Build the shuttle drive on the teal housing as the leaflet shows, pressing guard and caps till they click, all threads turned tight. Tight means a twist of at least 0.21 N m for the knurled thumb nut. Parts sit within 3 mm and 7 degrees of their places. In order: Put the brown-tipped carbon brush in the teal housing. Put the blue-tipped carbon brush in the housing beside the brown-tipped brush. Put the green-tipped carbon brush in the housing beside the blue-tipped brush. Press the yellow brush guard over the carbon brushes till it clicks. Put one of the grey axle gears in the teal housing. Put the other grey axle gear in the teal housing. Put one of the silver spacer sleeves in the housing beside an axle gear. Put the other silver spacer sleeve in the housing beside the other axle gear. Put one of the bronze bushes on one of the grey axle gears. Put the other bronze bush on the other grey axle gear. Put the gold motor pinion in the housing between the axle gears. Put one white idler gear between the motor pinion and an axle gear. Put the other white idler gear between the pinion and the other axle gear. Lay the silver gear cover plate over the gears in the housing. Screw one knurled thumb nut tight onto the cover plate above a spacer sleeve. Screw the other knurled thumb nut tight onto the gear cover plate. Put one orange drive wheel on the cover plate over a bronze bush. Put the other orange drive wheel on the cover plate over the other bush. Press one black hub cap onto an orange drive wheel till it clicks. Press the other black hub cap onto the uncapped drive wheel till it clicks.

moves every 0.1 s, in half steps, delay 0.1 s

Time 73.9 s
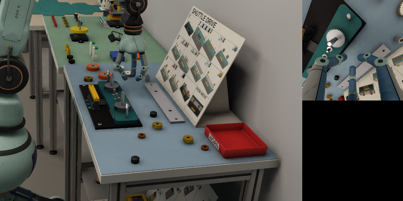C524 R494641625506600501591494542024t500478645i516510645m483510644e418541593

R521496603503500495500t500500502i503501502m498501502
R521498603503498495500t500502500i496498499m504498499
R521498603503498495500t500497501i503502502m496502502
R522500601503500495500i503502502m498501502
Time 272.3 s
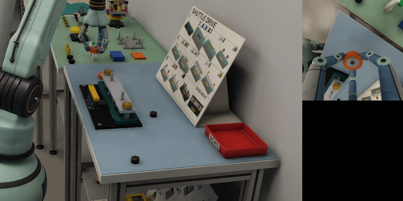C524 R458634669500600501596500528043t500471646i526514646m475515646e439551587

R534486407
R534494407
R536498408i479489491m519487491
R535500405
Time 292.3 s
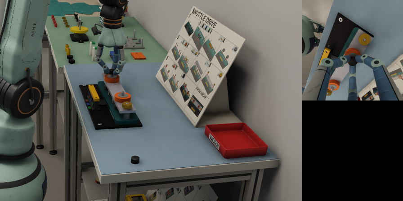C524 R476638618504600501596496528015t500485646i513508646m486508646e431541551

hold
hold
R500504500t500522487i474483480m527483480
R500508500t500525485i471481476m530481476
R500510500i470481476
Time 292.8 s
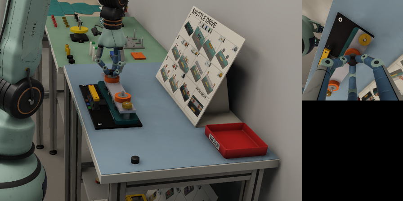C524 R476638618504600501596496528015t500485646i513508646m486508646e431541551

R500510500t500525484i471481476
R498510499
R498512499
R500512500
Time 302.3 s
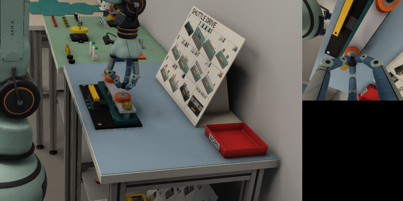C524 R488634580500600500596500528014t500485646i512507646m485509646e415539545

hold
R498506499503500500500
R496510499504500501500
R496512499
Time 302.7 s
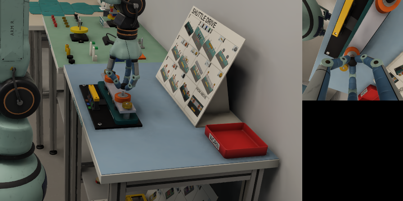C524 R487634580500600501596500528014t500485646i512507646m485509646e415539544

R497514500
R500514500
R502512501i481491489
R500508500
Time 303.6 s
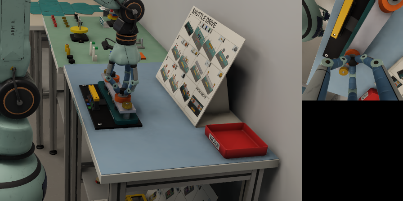C524 R487638580500600502596500528014t500486646i512508646m485508646e416539545

R500512500t500524485i470484476m531482475
R500510500
R500510500
R500512500
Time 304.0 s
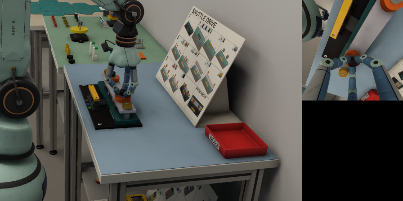C524 R487640580500600502596499528013t500486645i512507645m485508645e417539545

R500512500
R500514500
hold
Ri471483476m530483477
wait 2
R500508500
R500502500
R500498500
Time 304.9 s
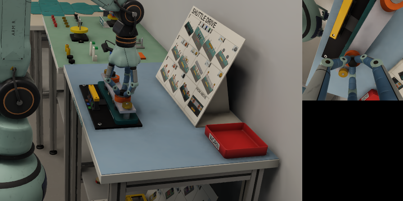C524 R487640580500600501596500528013t500486645i512507645m485508645e417539545

R500494500
hold
R500494500
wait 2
Rt500513493i484490490m517491490
Rt500501500i499500500m501500500
Rt500498500i502501500m498501500
Rt500496500i503502500m497502500
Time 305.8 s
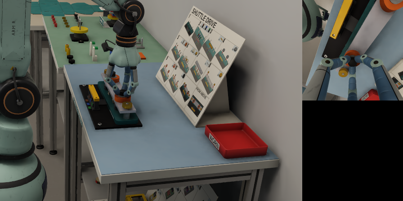C524 R487639580500600502596500528015t500485646i512508646m484509646e417539545

Rt500494499i506503499m496503499
Rt500493500i507503500m495503500
Rm497502501
Ri503501501m500500501
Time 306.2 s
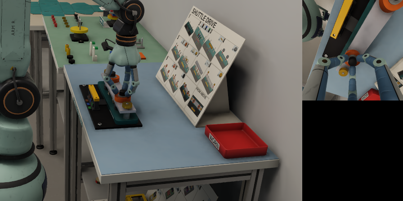C524 R487639580500600502596500528027t500479645i518511646m480511645e416539545

R500494500t500499501m501500501
R500484500
R500474500
R500462500
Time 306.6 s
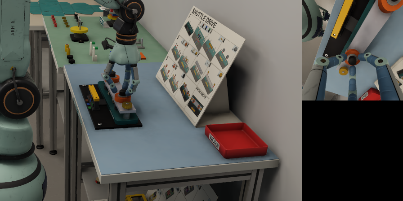C524 R487637580500600502596500528032t500476647i521512646m479512647e416539545

R498444503
R490426508
R480414515
R472416522
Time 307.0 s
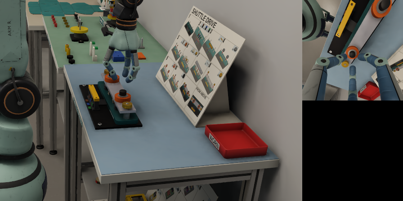C524 R486625581500600502596499528032t500476647i521512646m479512647e411539542

R469430523
R475450519
R484472513
R494490505
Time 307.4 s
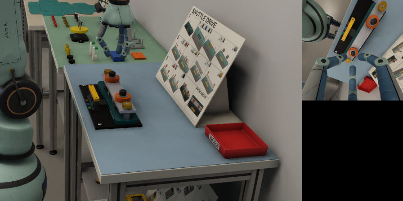C524 R479609585500600502596499528032t500476647i521512646m479512647e408540536

hold
R500500500
hold
hold
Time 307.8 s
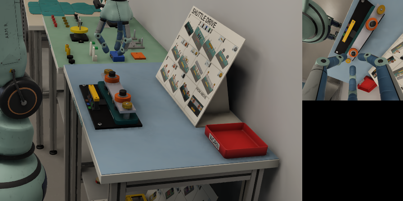C524 R479608585500600502596500527032t500476647i521512646m479512647e408540536

hold
hold
hold
hold
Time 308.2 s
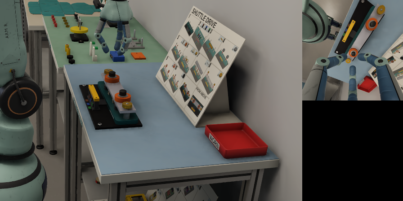C524 R479608585500600502596500528032t500476647i521512646m479512647e408540536

done
